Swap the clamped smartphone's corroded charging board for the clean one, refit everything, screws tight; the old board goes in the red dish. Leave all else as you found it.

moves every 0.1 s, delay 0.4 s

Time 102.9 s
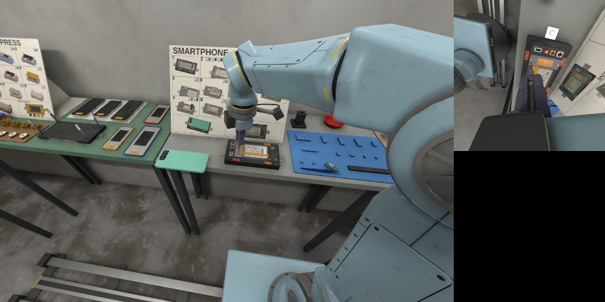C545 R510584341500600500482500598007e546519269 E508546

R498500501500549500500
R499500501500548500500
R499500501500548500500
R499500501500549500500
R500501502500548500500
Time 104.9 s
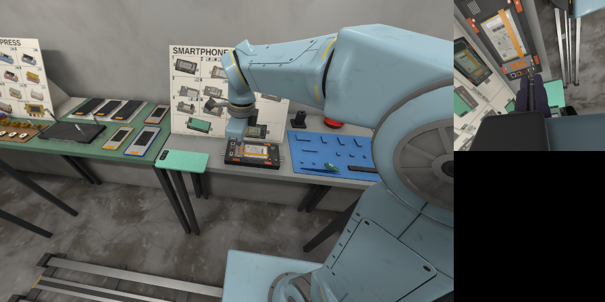C545 R510585343501600500455500411007e544519271 E508546

hold
hold
R500500500
R500498500
hold
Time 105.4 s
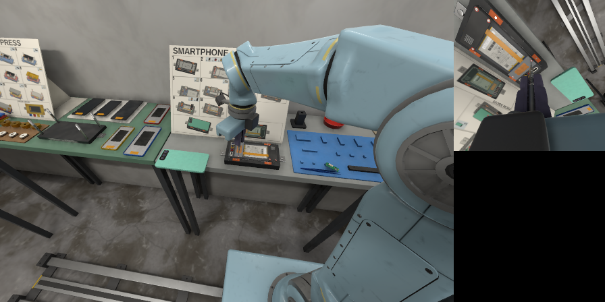C545 R511585343500600500436500424007e544519271 E508546

hold
R499502500500495500500
R499503500500490500500
R500504500500486500500
R500505500500481500500
R500505500500469500500
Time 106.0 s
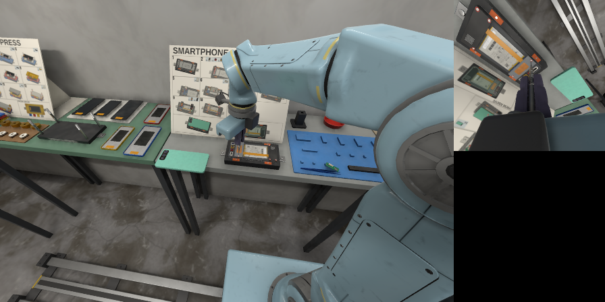C545 R511585343501600500437500423007e544519271 E508546

R498505500499457499500
R498505500499452499500
R499505500499451500500
R499505500499451500500
R498505500499451499500
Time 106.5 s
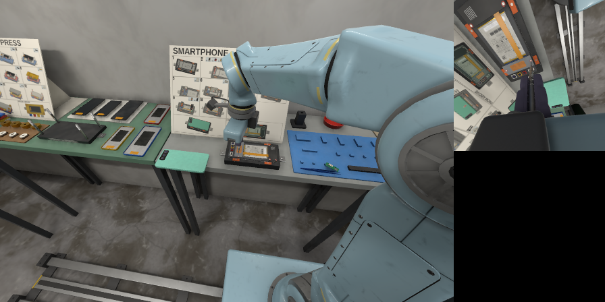C545 R510585343500600501474501403007e545519271 E508546

R499505499500451499500
R499505499500450500500
R499505499500451500500
R500505499499451500500
R500505499500451500500
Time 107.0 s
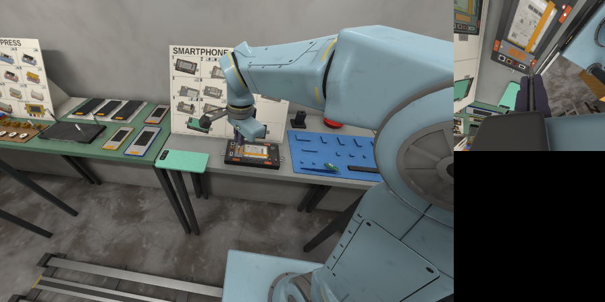C545 R509585343501600500562500421007e545519271 E508546

R500505499500451500500
R500505499500451500500
R500505499499450500500
R501505499500451500500
R501505499500450500500
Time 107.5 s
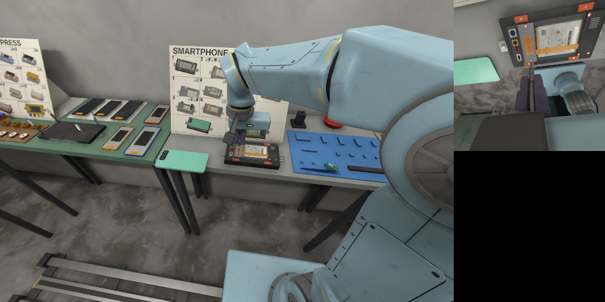C545 R509585342500600501600500502007e545519270 E508546

R501505500499451500500
R501505500499451500500
R502505500500451501500
R502505500500451501500
R501505501499451500500
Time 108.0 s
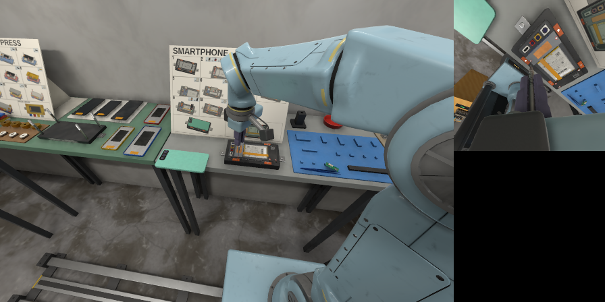C545 R509585341500600501558499582007e546519270 E508546

R501505501499450500500
R501505500500451500500
R501505501500451500500
R501505501499451500500
R501501501499465500500
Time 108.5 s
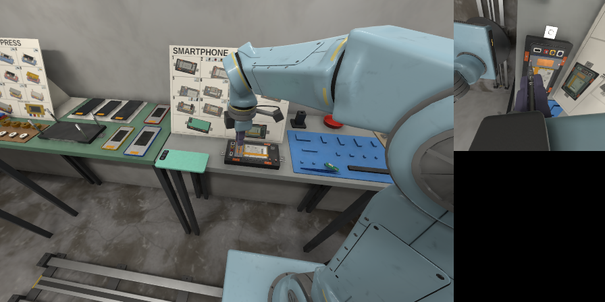C545 R510585341500600500470500595007e546519270 E508546

R500496500
R500494500500497500500
hold
hold
R500501499500520500500
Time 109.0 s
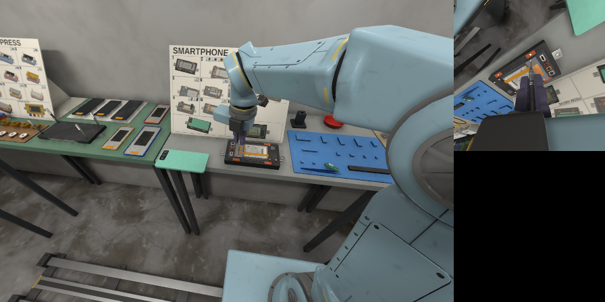C545 R511585342500600500412500548007e546519270 E508546

R499503499500540500500
R499502499500546500500
R499501500500547500500
R499500500500547500500
R499500500500548500500
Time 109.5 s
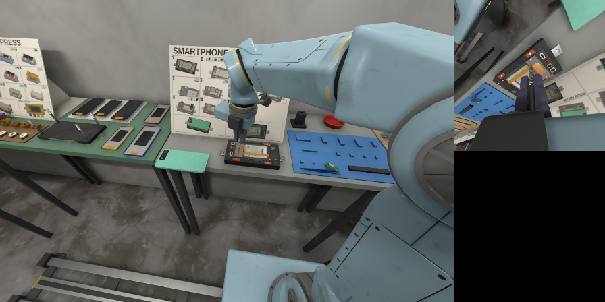C545 R511584341500600500424500565007e546519269 E508546

R498500499501548500500
R498500499501548500500
R499500500500547500500
R499500501500547500500
R498500501500547499500
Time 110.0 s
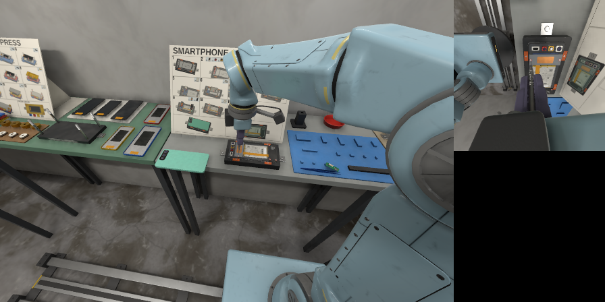C545 R510584341499600500512500599007e546519269 E508546

R498500501500548499500
R499501502500548500500
R500501502500548500500
R500500501500548500500
R499500501500549500500
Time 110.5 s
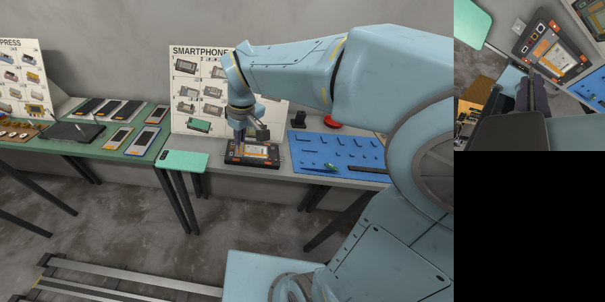C545 R509584341500600501585499552007e545519270 E508546

R500500501501549500500
R501501502501550500500
R501500501500550500500
R501500501500550500500
R501500502500550500500
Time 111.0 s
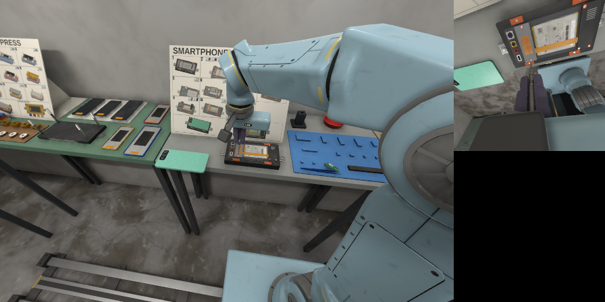C545 R509584342501600500596500472007e545519270 E508546

R502500501500549501500
R501500500501550500500
R502499499501550500500
R501500501500550500500
R501501500500543500500
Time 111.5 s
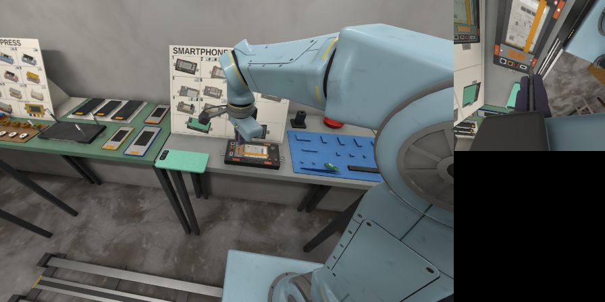C545 R510584343501600500525499403007e545519271 E508546

R500503500
R500503499501498500500
R500504500500487500500
R500505500500480500500
R499505500499467500500
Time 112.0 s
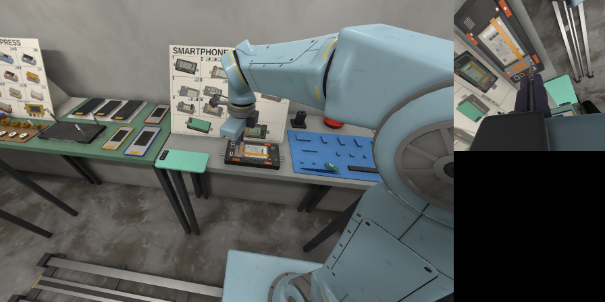C545 R510585343501600499451500413007e544519271 E508546

R499505500499456500500
R499505500499452500500
R498505500499451499500
R499505499500451499500
R499505500499451500500
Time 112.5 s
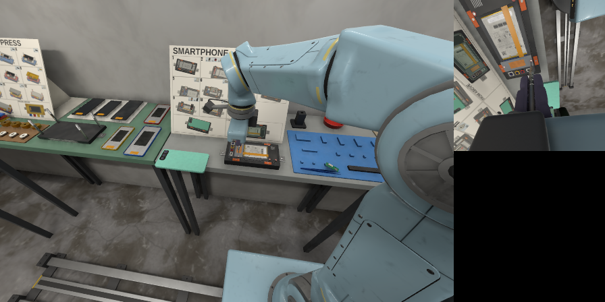C545 R510585343500600501489501401007e545519271 E508546

R499505499499450500500
R499505499500451499500
R500505498500450500500
R500505498500450500500
R500505498500451499500
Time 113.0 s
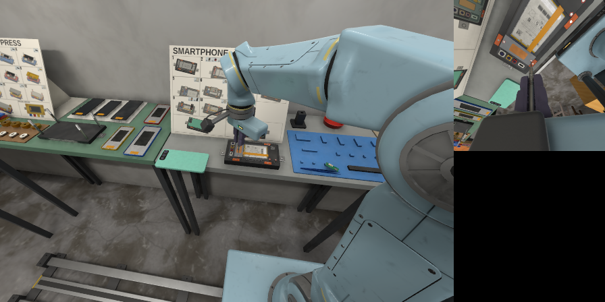C545 R509585343500600500579500439007e545519271 E508546

R500505499499451499500
R501505499499450500500
R501505499500450500500
R502505499500451500500
R502505500499450500500
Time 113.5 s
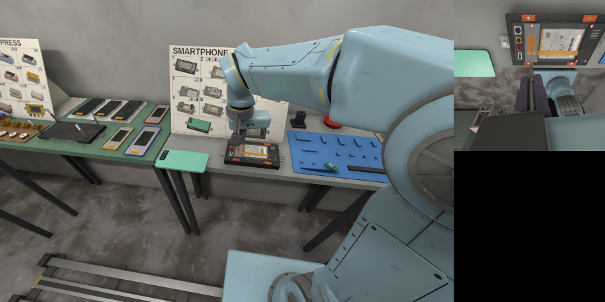C545 R509585342500600501599500517007e545519270 E508546

R502505500500451500500
R501505500500451499500
R502505500500450500500
R502505501499451500500
R502505501500450500500
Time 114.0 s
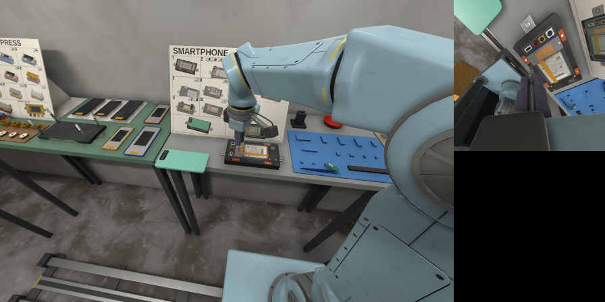C545 R510585341499600500537500593007e546519270 E508546

R502505501500451500500
R502505502499451500500
R502503502499455500500
R501499501500473500500
R501495501
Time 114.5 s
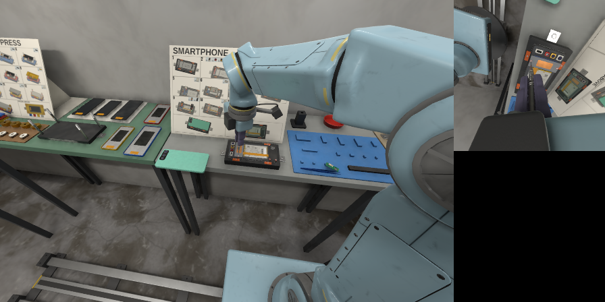C545 R510585341499600500456500590007e546519270 E508546

hold
R501498500
hold
hold
R499501499500520500500
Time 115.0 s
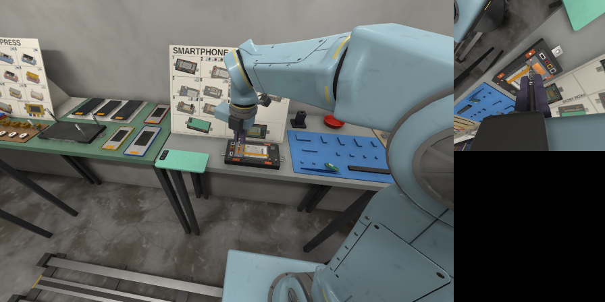C545 R511584342499600500417500556007e546519270 E508546

R498502499500540500500
R498502499500547500500
R498501499500547500500
R498500499501548499500
R498500500501549499500
R499500500500549500500
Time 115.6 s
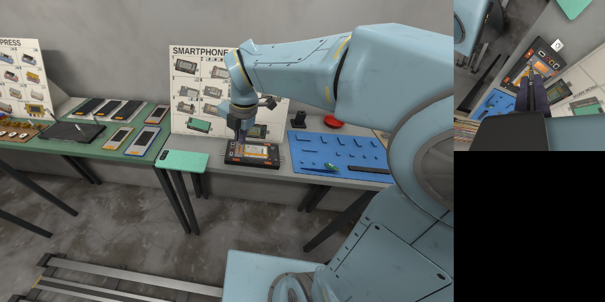C545 R511584341499600499438500578007e546519270 E508546

R498500500500549500500
R499500501500548500500
R499500501501549500500
R499500501500548500500
R499500501500549500500
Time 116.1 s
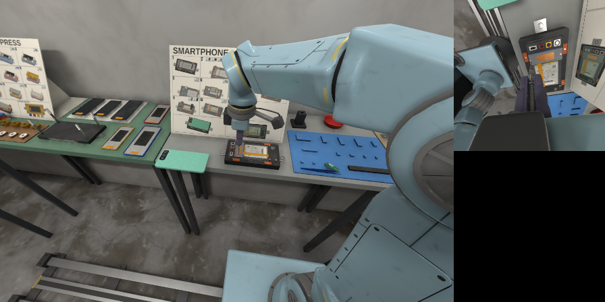C545 R510584341499600500533500594007e546519269 E508546

R500500502500549500500
R499500501500549500500
R499501501500549500500
R500501502500549500500
R501500502500549500500
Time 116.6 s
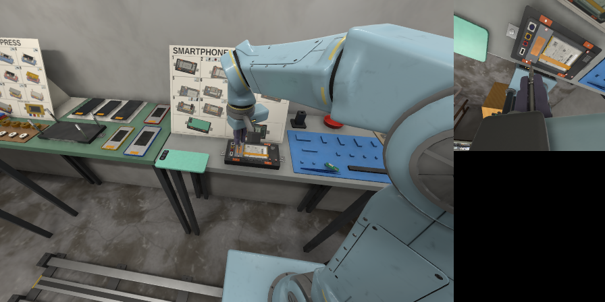C545 R509584342500600501595500530007e545519270 E508546

R501500501500548500500
R501500501500548500500
R501500501500549500500
R501500501500549500500
R501500500501549500500
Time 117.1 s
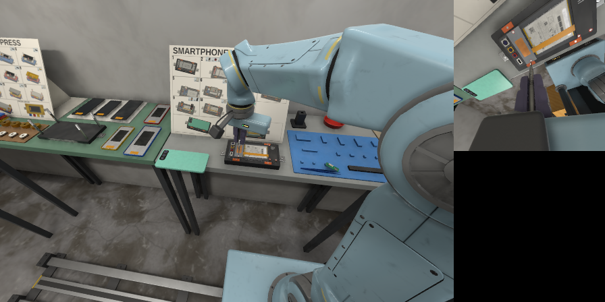C545 R509584342500600500581500441007e545519270 E508546

R501500500501549500500
R502500500500549500500
R502500500500549500500
R501501500500533500500
R500503500500508500500
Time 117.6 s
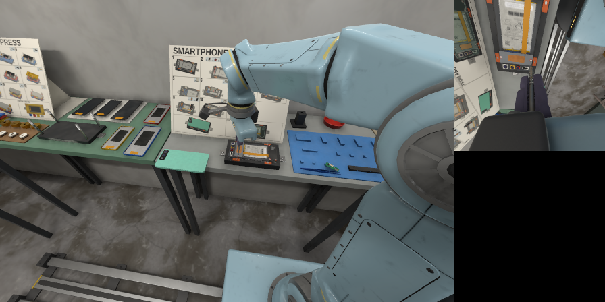C545 R510584343501600500501500400007e545519271 E508546

R500505500500491500500
R499504500500484500500
R499505500500474500500
R499505500499461500500
R499505500499453500500
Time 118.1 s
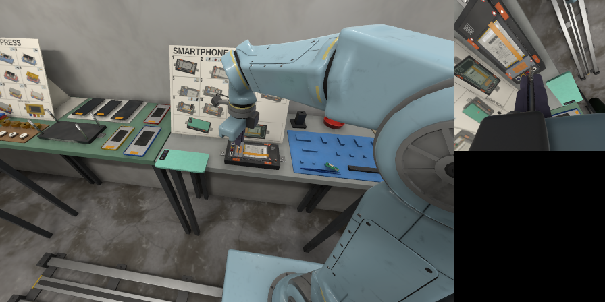C545 R510585343501600499450500413007e545519271 E508546

R499505500499451500500
R499505500499451500500
R498505499500451499500
R498505499500450499500
R499505498500450500500
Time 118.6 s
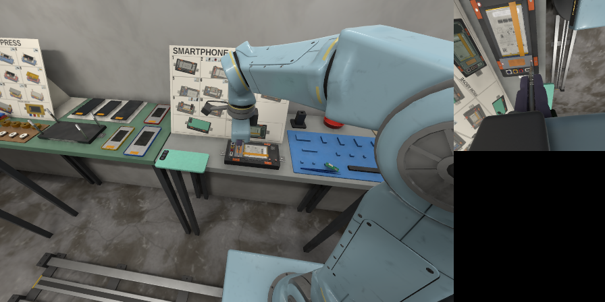C545 R510585343500600500513500401007e545519271 E508546

R499505499499451500500
R500505499499451500500
R500505499499450499500
R500505498500450500500
R501505498500450500500
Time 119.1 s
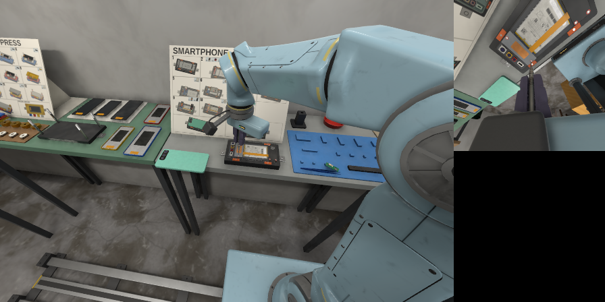C545 R509585342500600501582501443007e545519270 E508546

R501505498500450500500
R501505499499451499500
R501505499499451499500
R502505499499450500500
R502505499500451500500
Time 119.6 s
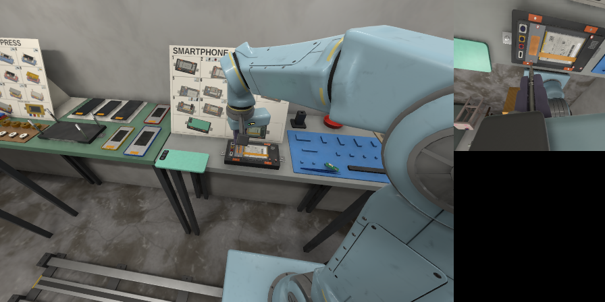C545 R509585342499600501595500532007e545519270 E508546

R502505500499451500500
R502505500499450500500
R502504501499450500500
R502504500500450500500
R502504501500451500500
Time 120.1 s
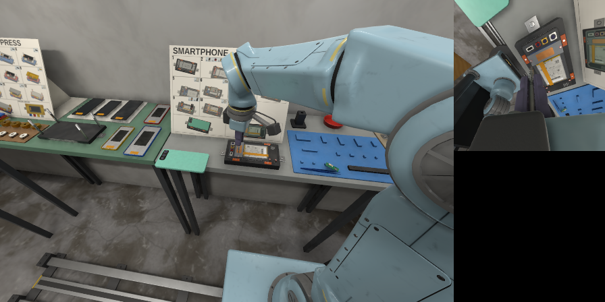C545 R510585341499600501532499595007e546519269 E508546

R502504501500450500500
R501501501499463499500
R501496501499484500500
R500494501
R500496500
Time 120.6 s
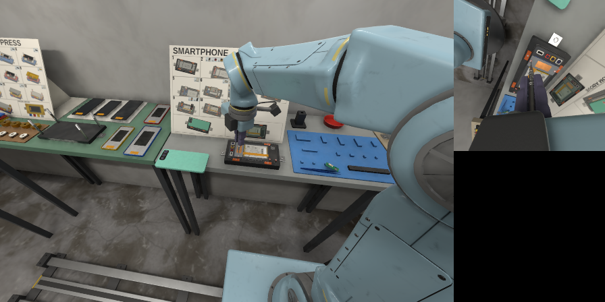C545 R510585341499600500443499582007e546519270 E508546

hold
hold
R500500500500503500500
R500501500500520500500
R499503499500539499500
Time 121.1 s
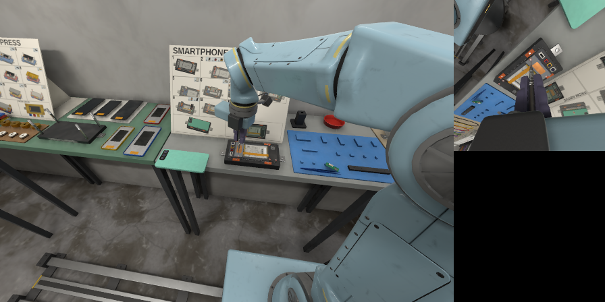C545 R511583342499600499420500559007e546519270 E508546

R498503498501547499500
R499501499501548500500
R499500499501547500500
R499500500500548500500
R498500500500548500500
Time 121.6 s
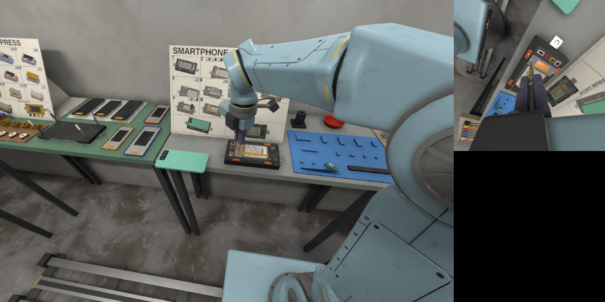C545 R510584341500600499449500586007e546519270 E508546

R498500501500548500500
R499500501500547500500
R499500501500548500500
R498500501500548499500
R498500501500548499500
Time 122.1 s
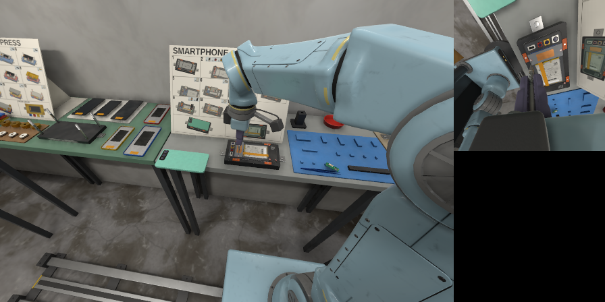C545 R510584341499600500545500590007e546519269 E508546

R500500502500548500500
R500500501501549500500
R500501502500549500500
R500500501500548500500
R501500502500548500500
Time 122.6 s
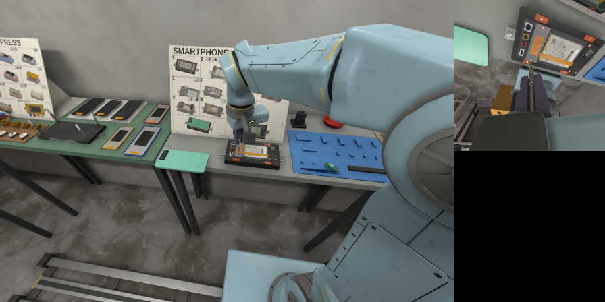C545 R509584342500600501598500520007e545519270 E508546

R500500501501548500500
R501501502500548500500
R501500501500548500500
R502500501500550500500
R501500500501550500500
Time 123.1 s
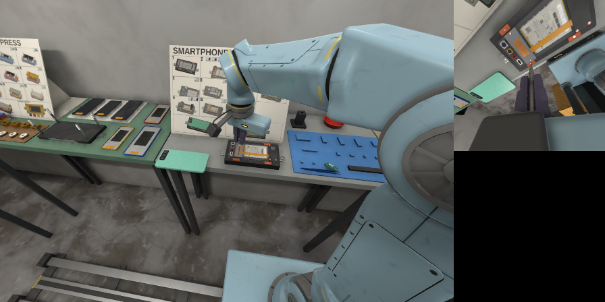C545 R509584342501600501580500440007e545519271 E508546

R501500500501550500500
R502500499501550500500
R502500500500550500500
R502500500500547501500
R500502500500526500500
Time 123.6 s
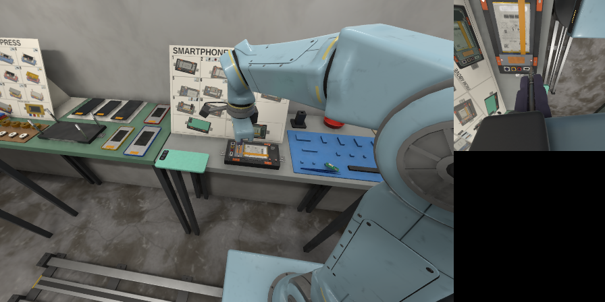C545 R510584343501600500499500400007e545519271 E508546

R500503499500502500500
R499504500500488500500
R500504500500482500500
R500505500500470500500
R499505500500458500500
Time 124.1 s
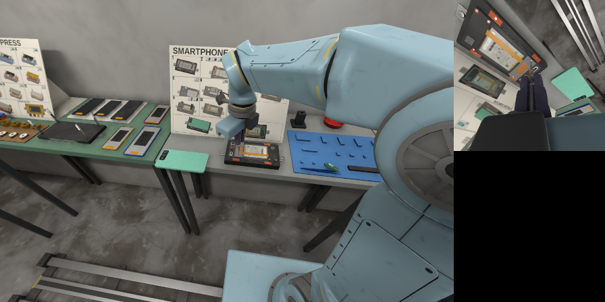C545 R510585343501600499435500424007e545519271 E508546

R498505501499452499500
R499505501499451499500
R499505500499450500500
R499505499500451500500
R499505499500450499500
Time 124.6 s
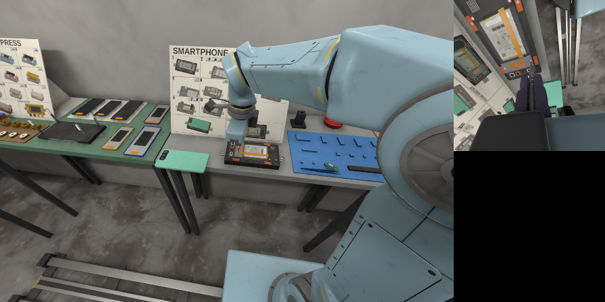C545 R510585343500600501484501401007e545519270 E508546

R499505499500450499500
R499505499499450499500
R500505499499451500500
R500505499499451500500
R500505499500451500500
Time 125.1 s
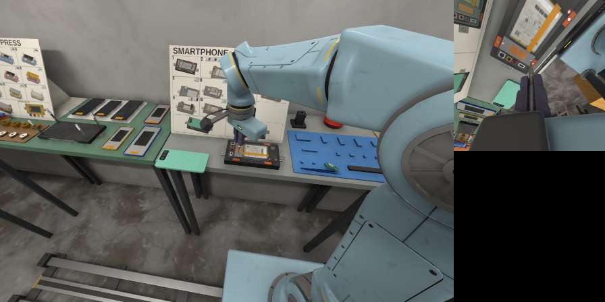C545 R509585342500600501576501435007e545519271 E508546

R501505499500450500500
R501505499500450500500
R500505499500451499500
R501505499500450499500
R501505499500450500500
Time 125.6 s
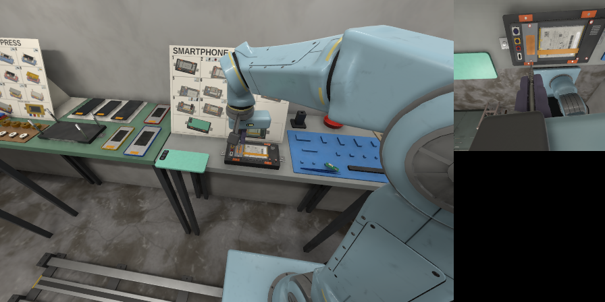C545 R509585342499600501599500512007e545519270 E508546

R502505500499451501500
R501505500499451500500
R502505500500450500500
R501505500500449500500
R501505501499450500500
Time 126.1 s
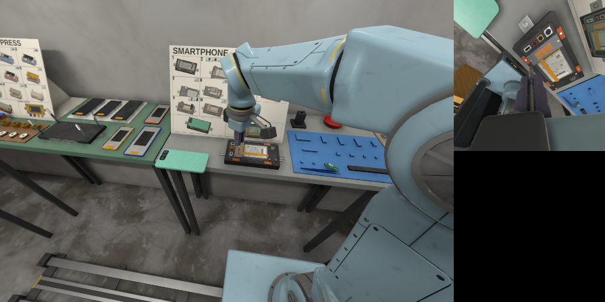C545 R509585341500600501550500587007e546519270 E508546

R501505501499450500500
R502504502499452501500
R501500501499469501500
R500496501499489500500
R500495500
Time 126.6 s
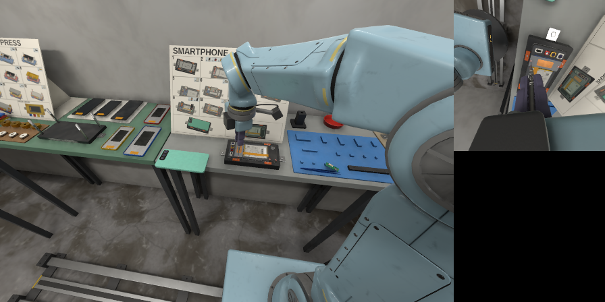C545 R510585341500600500452500588007e546519270 E508546

R500497500
hold
hold
R500501499501520500500
R499503499501540500500
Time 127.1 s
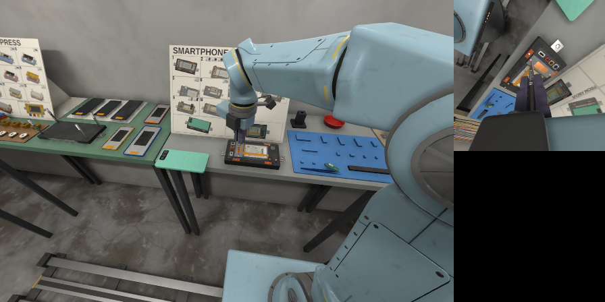C545 R511583341500600499430501572007e546519270 E508546

R499502499501546500500
R498501500501546500500
R498500499501547500500
R499500500500547500500
R499500501500548500500
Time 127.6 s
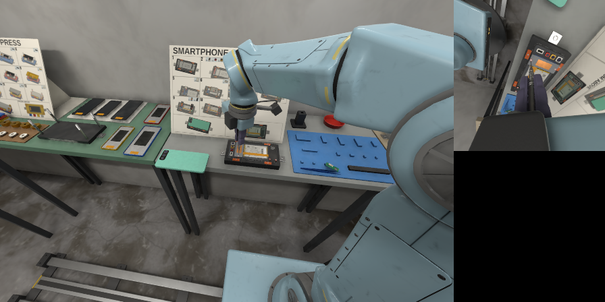C545 R510584341500600500462500593007e546519269 E508546

R498500501500548500500
R499500501500547500500
R499500501500547500500
R499500501500548500500
R499500501500549500500
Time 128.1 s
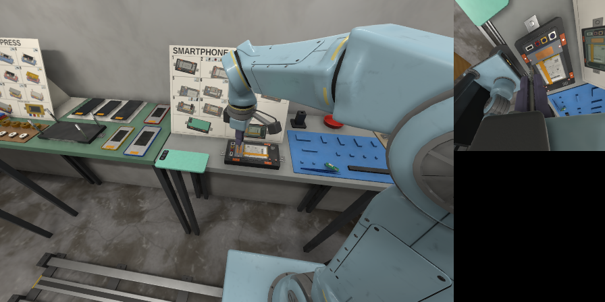C545 R510584341500600500549500587007e546519269 E508546

R500501502500549500500
R500501502500549500500
R500500501500548500500
R500500501500548500500
R501500502500549500500
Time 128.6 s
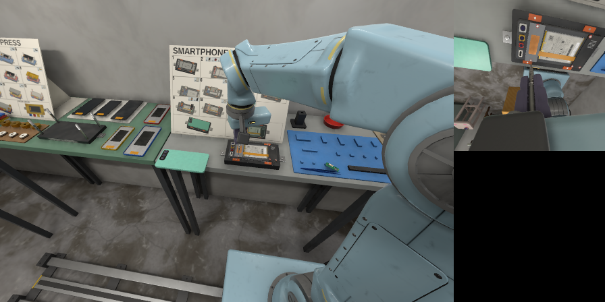C545 R509584342500600501600500505007e545519270 E508546

R501500502500550500500
R501500501500549500500
R501500501500549500500
R501500500501549500500
R501500499501549500500
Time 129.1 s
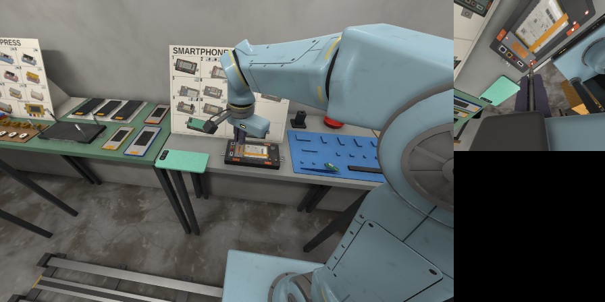C545 R509584343500600500563500423007e545519271 E508546

R502500500500549500500
R502500500500549500500
R501500500500549500500
R501501499501540500500
R501503500500516500500
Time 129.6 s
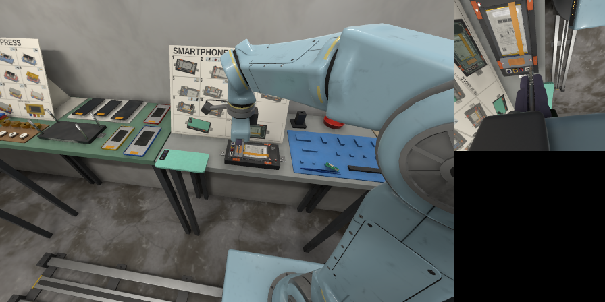C545 R510584343501600500475500403007e545519271 E508546

R500503499500495500500
R500504500500486500500
R499505500500478500500
R499505501499464500500
R498505501499454500500
